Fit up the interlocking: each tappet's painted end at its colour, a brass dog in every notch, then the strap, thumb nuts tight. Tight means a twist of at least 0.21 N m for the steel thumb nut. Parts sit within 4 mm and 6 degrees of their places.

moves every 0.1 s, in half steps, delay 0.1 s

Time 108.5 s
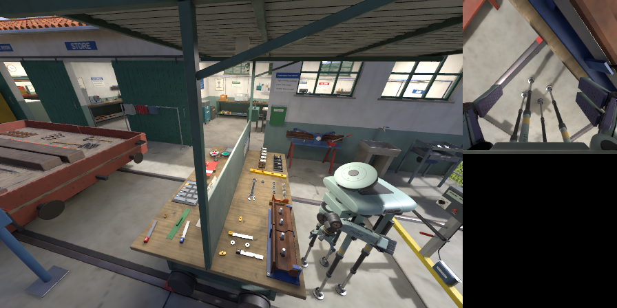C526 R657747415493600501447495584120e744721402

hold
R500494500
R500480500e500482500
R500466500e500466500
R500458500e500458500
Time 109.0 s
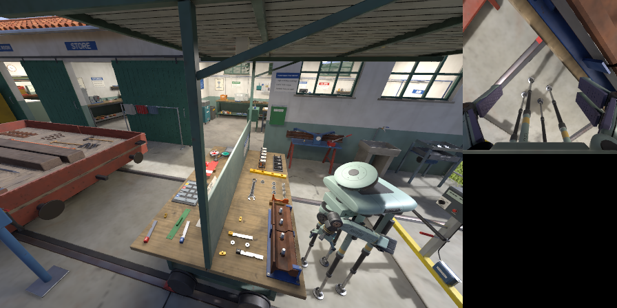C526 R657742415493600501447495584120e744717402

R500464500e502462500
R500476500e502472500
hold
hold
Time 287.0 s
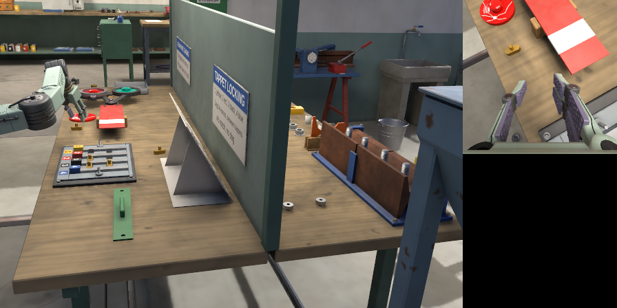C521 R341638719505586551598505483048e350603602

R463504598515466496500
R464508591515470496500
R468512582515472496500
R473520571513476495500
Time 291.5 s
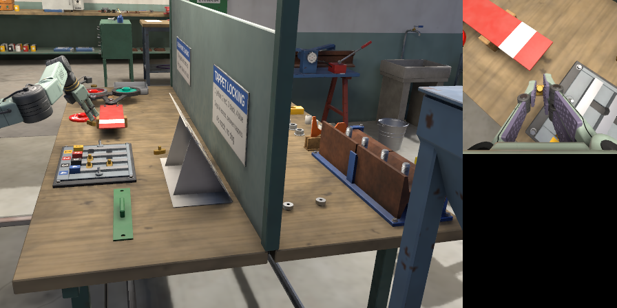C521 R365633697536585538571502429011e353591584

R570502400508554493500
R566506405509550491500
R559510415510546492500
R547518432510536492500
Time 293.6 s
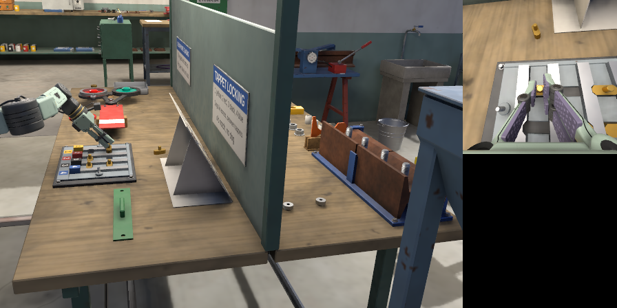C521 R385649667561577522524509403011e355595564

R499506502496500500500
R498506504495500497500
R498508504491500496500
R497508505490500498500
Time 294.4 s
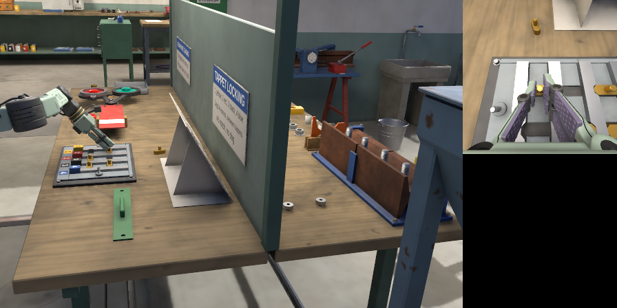C521 R385653668562577515524500403011e355595569

hold
R500502500500500500510
hold
hold
hold
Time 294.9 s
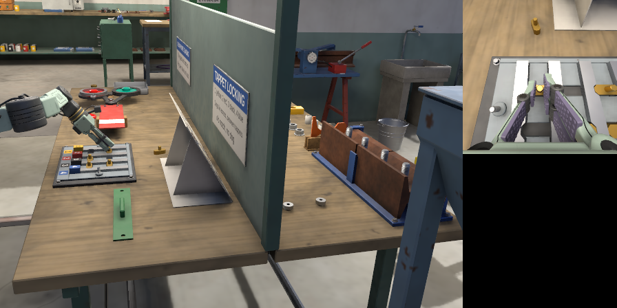C521 R385653668562577515524500403019e355595569

hold
hold
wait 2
R500482500
R504462500
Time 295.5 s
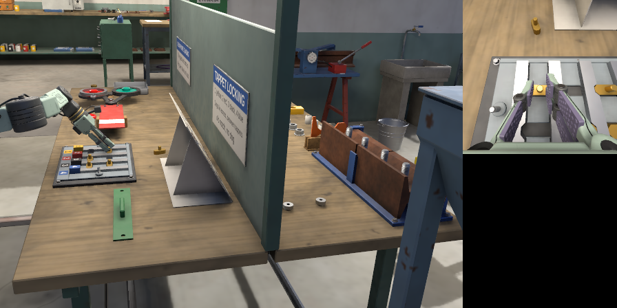C521 R385651668562577515524500403022e355594569

R520444505500502500500
R538438513499506502500
R564452523499510502500
R587470531500514500526
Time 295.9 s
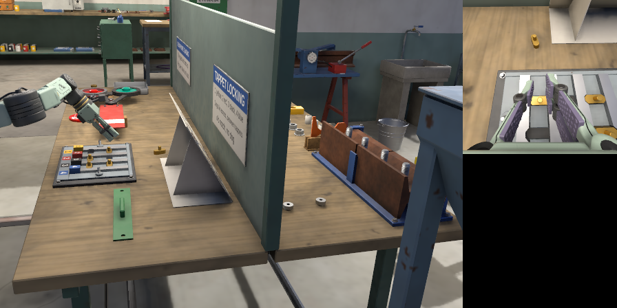C521 R393640671562577512520500402022e354590573

R599488535500516500500
R602496536500516500500
R599502535501514498500
R594508530501514498500
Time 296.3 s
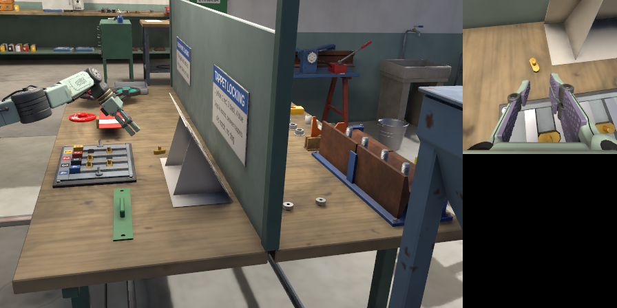C521 R415638678562578505508500400044e353594588

R583514530501512498500
R571520527502510496500
R547526517500508496500
R529528509
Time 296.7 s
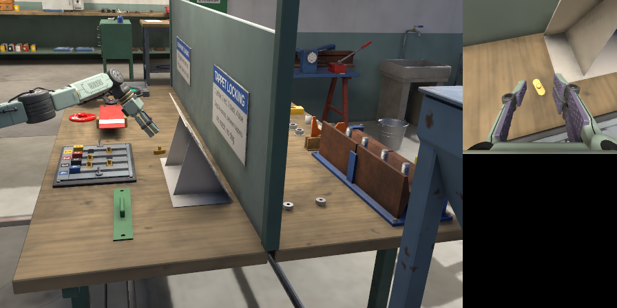C521 R430642683563578499499500400048e349599604

R513520506
R504508502501500498500
hold
hold
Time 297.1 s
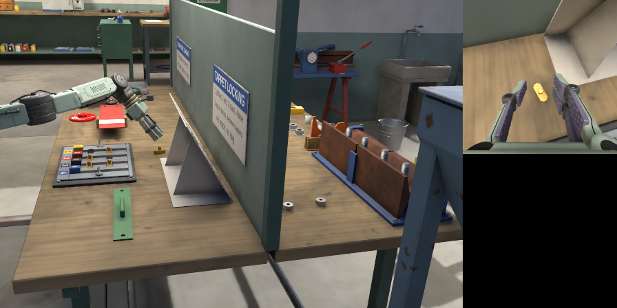C521 R431644684563577499499500400048e349601605

hold
hold
R503514499500500500480
R503532497
R503542497
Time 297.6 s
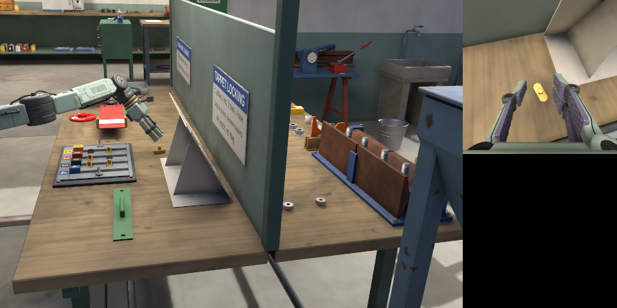C521 R432648684563577499499500400043e349603605

R503538497
R503532499
R500526500
R500516500
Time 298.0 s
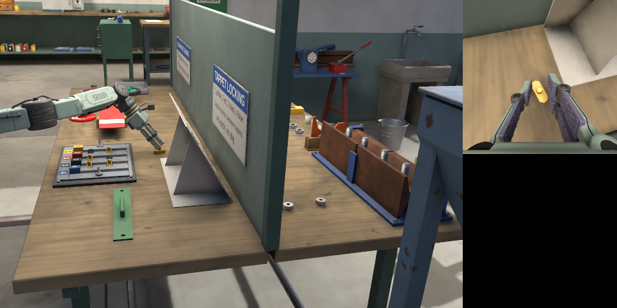C521 R432655683563577499499500400028e350606605

hold
hold
R500498500500500500472
hold
hold
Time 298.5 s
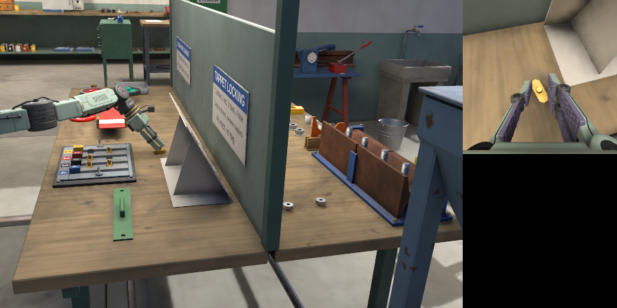C521 R432655683563577499499500400026e350606605

hold
hold
hold
hold
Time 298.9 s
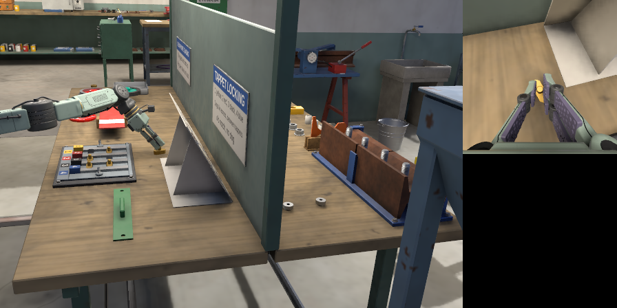C521 R432655683563577499499500400012e350606605

hold
hold
hold
R500480500
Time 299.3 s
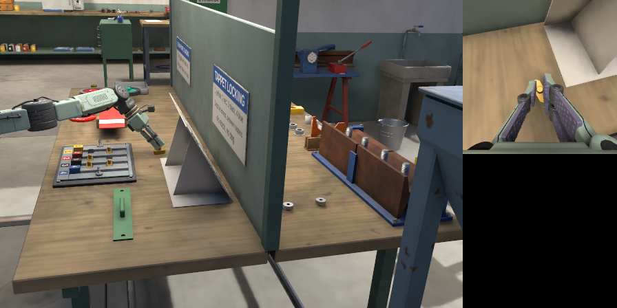C521 R432655683563577499499500400011e350606605

R497454501
R490426498499496502500
R477412494498488504500
R451422486496472509500
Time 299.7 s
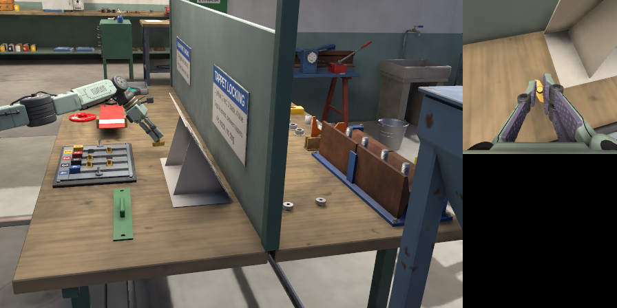C521 R430641683562578501503499400011e350599602

R424446478491456514500
R409470473491448514500
R403486471493444515500
R403496472495442511500
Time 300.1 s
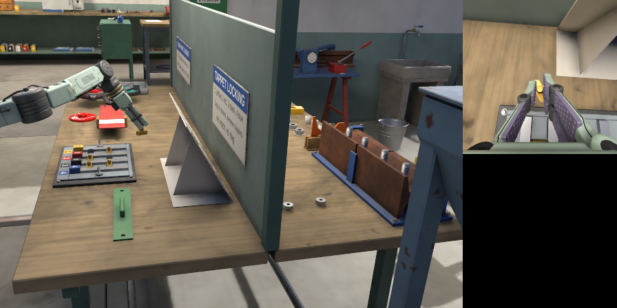C521 R411633677551584518540496408011e354592580

R403498472497442507500
R400500473499442506500
R402502474500442504500
R401506472503442499500
